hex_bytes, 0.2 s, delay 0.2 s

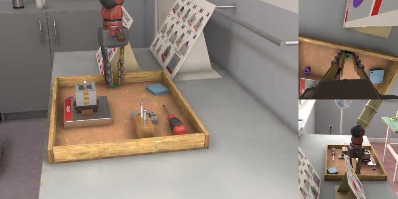R -118 462 1245, 0 100 0, 90 0 44, 26. Base. Camera 494, 0 40 92, 100 0 0

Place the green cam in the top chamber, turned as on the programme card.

8008067DB800800800E1E800800800
